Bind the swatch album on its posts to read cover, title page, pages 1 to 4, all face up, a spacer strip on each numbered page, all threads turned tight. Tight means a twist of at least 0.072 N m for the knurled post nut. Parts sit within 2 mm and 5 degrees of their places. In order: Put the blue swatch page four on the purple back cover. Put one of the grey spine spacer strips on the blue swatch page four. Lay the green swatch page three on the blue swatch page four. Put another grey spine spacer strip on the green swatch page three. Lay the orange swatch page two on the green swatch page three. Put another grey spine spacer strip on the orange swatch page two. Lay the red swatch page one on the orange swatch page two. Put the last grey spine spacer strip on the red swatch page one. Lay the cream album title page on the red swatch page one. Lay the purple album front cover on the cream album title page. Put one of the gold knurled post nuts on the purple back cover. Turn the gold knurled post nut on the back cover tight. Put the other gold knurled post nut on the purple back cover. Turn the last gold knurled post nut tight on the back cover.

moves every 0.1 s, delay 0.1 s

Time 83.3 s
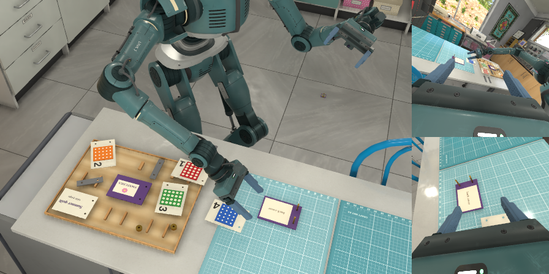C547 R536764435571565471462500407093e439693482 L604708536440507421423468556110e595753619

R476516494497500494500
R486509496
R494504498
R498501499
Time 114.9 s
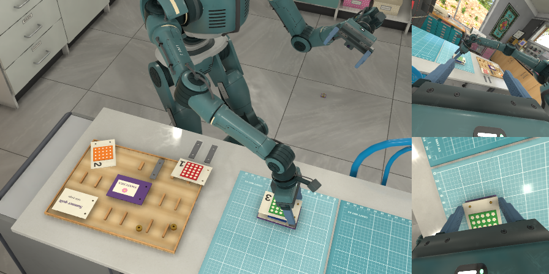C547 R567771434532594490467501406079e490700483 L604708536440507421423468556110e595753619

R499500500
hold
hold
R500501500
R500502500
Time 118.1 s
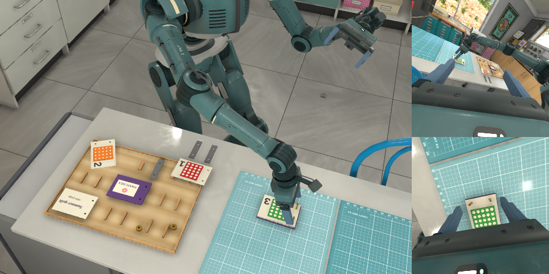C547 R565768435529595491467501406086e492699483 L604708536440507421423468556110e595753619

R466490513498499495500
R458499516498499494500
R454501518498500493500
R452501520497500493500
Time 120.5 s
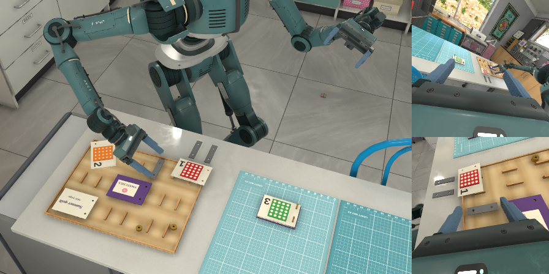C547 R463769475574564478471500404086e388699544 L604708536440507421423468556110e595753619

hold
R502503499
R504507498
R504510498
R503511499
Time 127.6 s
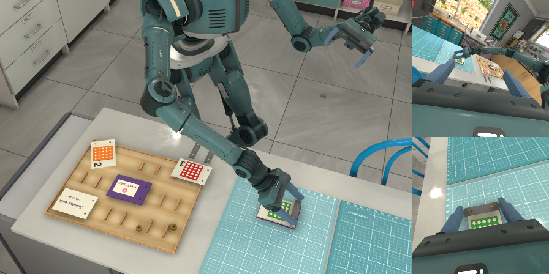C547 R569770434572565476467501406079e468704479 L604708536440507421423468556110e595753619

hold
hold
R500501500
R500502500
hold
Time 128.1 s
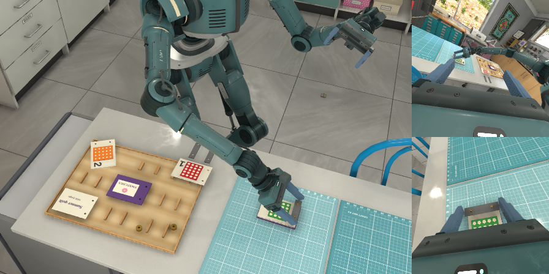C547 R569770434572565476467501406079e468704479 L604708536440507421423468556110e595753619

R500501500
hold
hold
R500505500
R499509500
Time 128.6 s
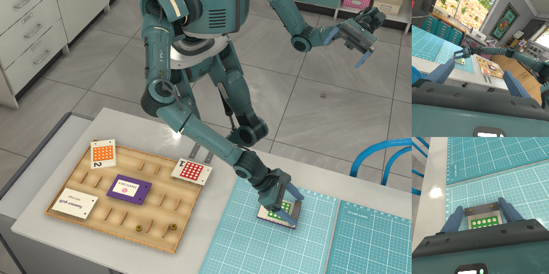C547 R569770434572565476467501406079e468704479 L604708536440507421423468556110e595753619

R500508500
R500504500500501500512
R500502500
hold
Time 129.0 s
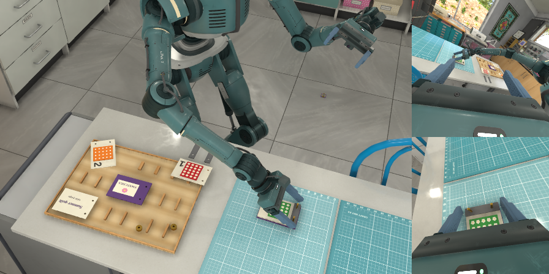C547 R569773434572565475466501406089e469706479 L604708536440507421423468556110e595753619

hold
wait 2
R499494501
R498486501
R496474501
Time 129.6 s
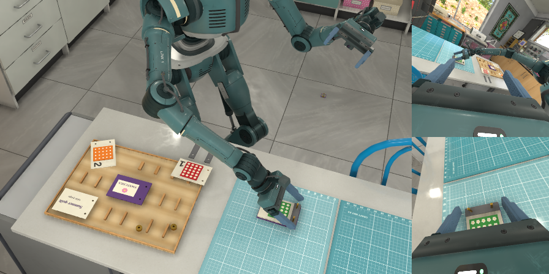C547 R569772434572565475466502406091e468703479 L604708536440507421423468556110e595753619

R495466501
R495466501
R496474502
R498484501
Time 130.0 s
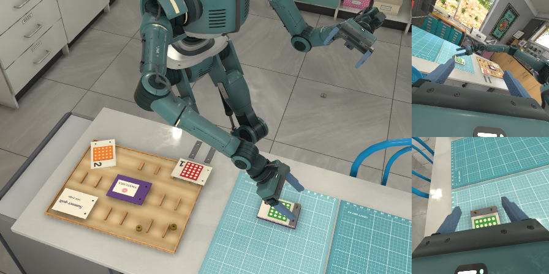C547 R567760435572565475466501406091e464696478 L604708536440507421423468556110e595753619

R499492501
R500497500
hold
hold
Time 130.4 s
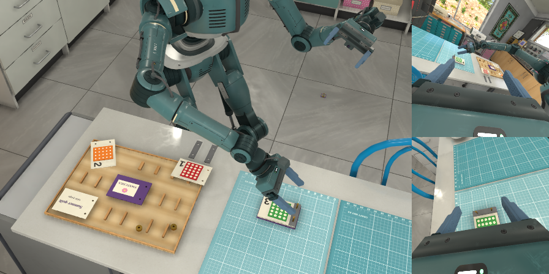C547 R566756435572565475466501406091e462694478 L604708536440507421423468556110e595753619

hold
R499500500
R498500500 B500501500
R497500499 B501502500
R497500499 B501504500
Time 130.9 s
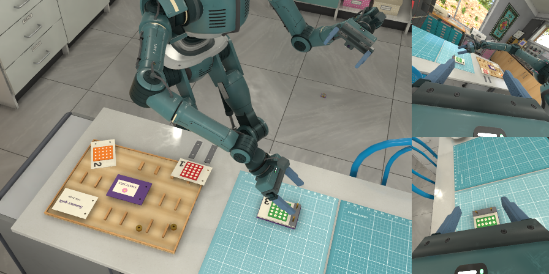C547 R566756435572565475466501406091e462694478 L605708536440507421423468556110e595753619

R496501498 B502505500
R494501498 B502506500
R493500497 B502506500
R492500497 B502508500
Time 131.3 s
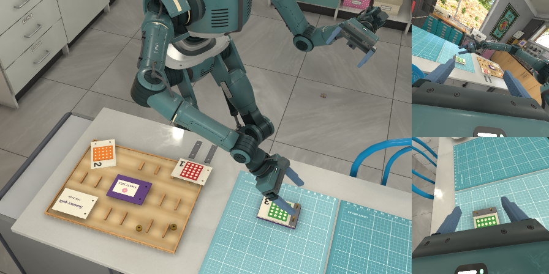C547 R566756435572565475466501406091e462694478 L607708537440507421423468556110e597753620

R491499497 B503509500
R491500497 B504510500
R490500496 B504511500
R488501495 B504512500
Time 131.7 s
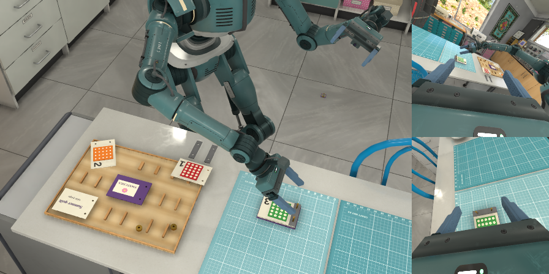C547 R566756435572565475466501406091e463695481 L611708538440507421423468556110e602753621

R487500496 B504512500
R486500495 B504513500
R486500495 B504514500
R486500495 B505515500
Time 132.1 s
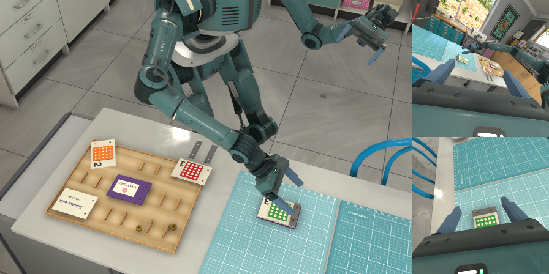C547 R565756435572565475466501406091e463695483 L616708540440507421423468556110e606753623

R485500495 B505515500
R484501494 B505516500
R484500494 B505516500
R484499494 B506516500
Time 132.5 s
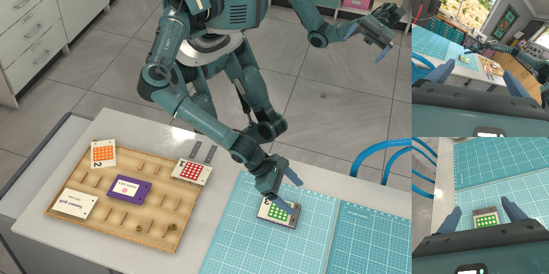C547 R565756435572565475466501406091e465696486 L622708543440507421423468556110e612753625

R484500494 B506516500
R484501494 B505516500
R483500494500499500500 B505517500
R483499494 B505517500
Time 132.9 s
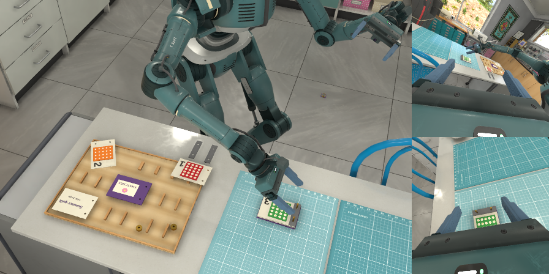C547 R565756435572565475466501406091e467697490 L629708545440507421423468556110e619753628

R484500494 B506516500
R484500494 B506516501
R484500494 B505516501
R485500494 B505516500
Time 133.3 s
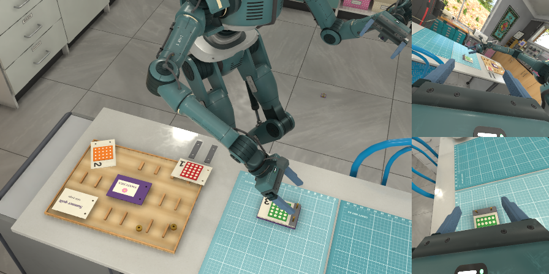C547 R566756435572565476467501406091e471699495 L637708548440507420423468556110e628753631

R485500494 B505515500
R485501494 B505514500
R487500496 B504513500
R487499495 B504513500
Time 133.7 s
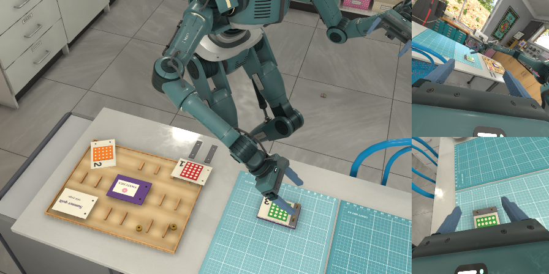C547 R566756435572565475467501406091e473699498 L642708550440507420423468556110e633753633

R488499495 B504512500
R489501496 B504512500
R489501497 B504511500
R491500497 B503510500
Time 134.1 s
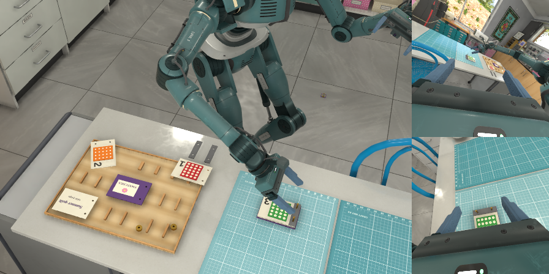C547 R566756435572565475467501406091e476699501 L647708552440507420423468556110e638753635

R492499496 B503508500
R492500497 B502507500
R493500498 B502506500
R495500498 B502505500
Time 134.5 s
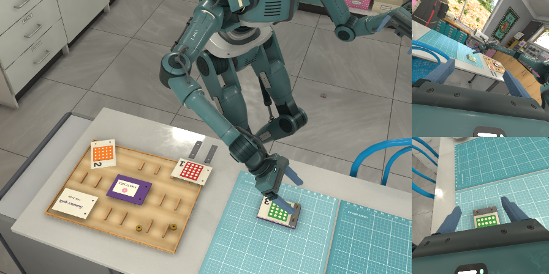C547 R566756435572565475467501406091e478699503 L651708554440507420423468556110e641753637

R496500498 B502504500
B501503500
R498500500
hold
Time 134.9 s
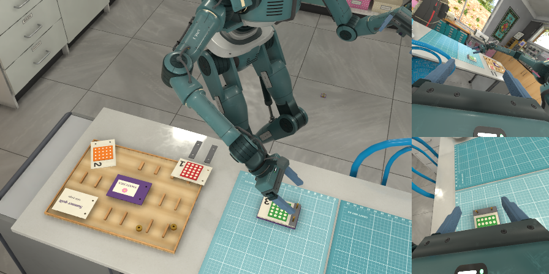C547 R566756435572565475467501406091e479700504 L652708554440507420423468556110e643753637

hold
hold
hold
R495501502500504500495
R490501504500508500500
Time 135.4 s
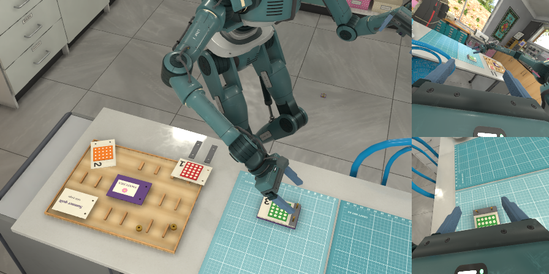C547 R566756435572565475467501406091e479700504 L652708554440507420423468556110e643753637

R486501505500511501500
R485501506500512501500
R482501508500514501500
R479502509500516501500
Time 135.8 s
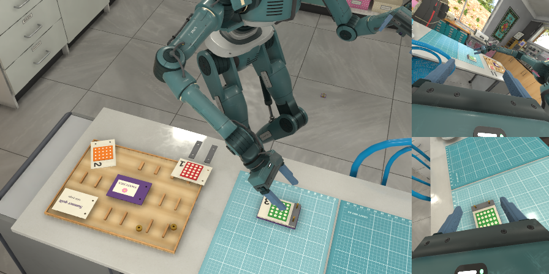C547 R560756437567566465454501411086e473696507 L652708554440507420423468556110e643753637

R479502509500517500500
R479502509500517500500
R478502509500518500500
R477501509500519500500
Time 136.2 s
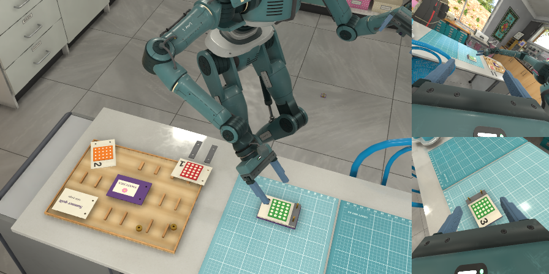C547 R552757441557566451434501425086e465693512 L652708554440507420423468556110e643753637

R477501509500520500500
R477501509500520500500
R476501510499520500500
R476501510499519500500
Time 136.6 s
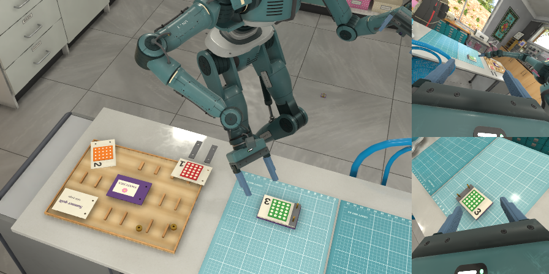C547 R542758445541566437416501446086e460693516 L652708554440507420423468556110e643753637

R476501510500519500500
R477502510501519500500
R476502511501519501500
R477502511500519501500
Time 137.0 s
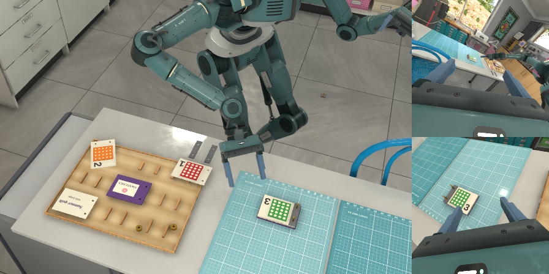C547 R532758450522566428404501471086e457692519 L652708554440507420423468556110e643753637

R477502511500519500500
R477502511500519500500
R476502511500519500500
R477502511500519500500
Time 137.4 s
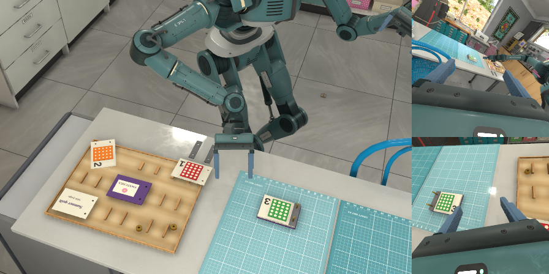C547 R520759455499567425400501503086e456692519 L652708554440507420423468556110e643753637

R477502511501519500500
R477501511501519501500
R477502511500519501500
R477502511500519500500
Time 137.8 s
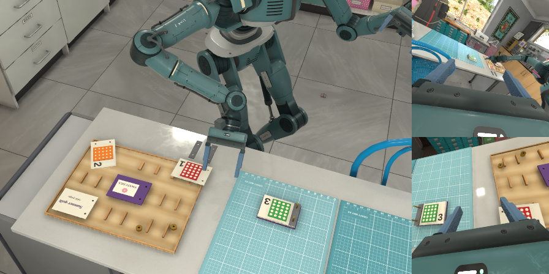C547 R512760459481567429404500527086e457692519 L652708554440507420423468556110e643753637

R477502511500519500500
R476501511500519500500
R477501510500519500500
R476501510501519500500
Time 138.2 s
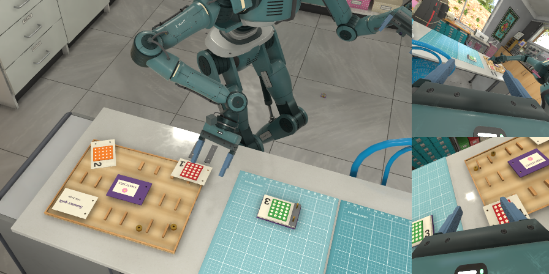C547 R502760463462567437415501552086e457693518 L652708554440507420423468556110e643753637

R477502511501519500500
R477502512500519500500
R477502511500519500500
R477502511500519500500
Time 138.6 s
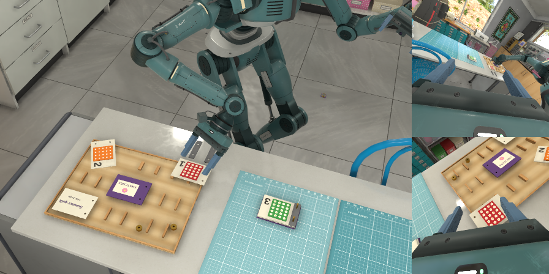C547 R492761467446568451433500574086e457693519 L652708554440507420423468556110e643753637

R477501511500519500500
R477501511500519500500
R477501511500519500500
R477502511500519500500
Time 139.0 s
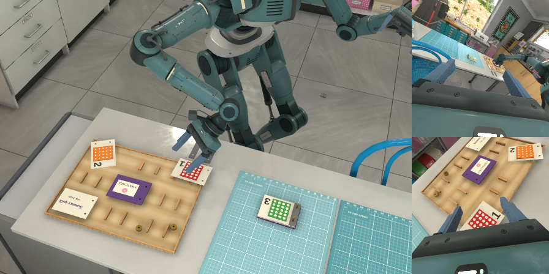C547 R481762472434568468456500590086e456692519 L652708554440507420423468556110e643753637

R477502510501519500500
R476502510500519499500
R476501511500519499500
R477501511500518500500
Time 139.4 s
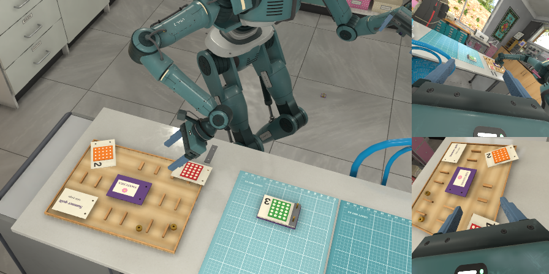C547 R471763476428569488483500599086e455691521 L652708554440507420423468556110e643753637

R477501511500519500500
R477502511500519500500
R477502511500519500500
R477502511500518500500
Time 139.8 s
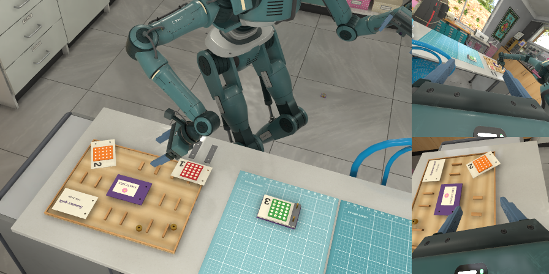C547 R460764481428569511515500599086e453690523 L652708554440507420423468556110e643753637

R477501511500518499500
R477501511500519499500
R477501510500519500500
R477502510500519500500e496502505 Le500500500
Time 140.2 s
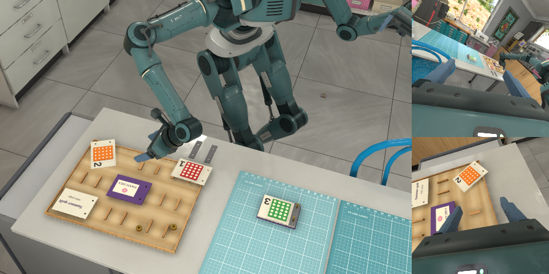C547 R451764485434570528538499592086e452689525 L652708554440507420423468556110e643753637

R477502511499519500500
R477501511499519500500
R476501511500518500500
R477502510500519499500
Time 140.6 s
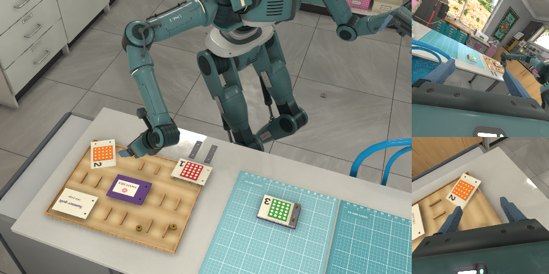C547 R441765490444570545563500578086e450689526 L652708554440507420423468556110e643753637

R477502510499519499500
R477502510499518500500
R477503511500518500500
R477504510500519500500
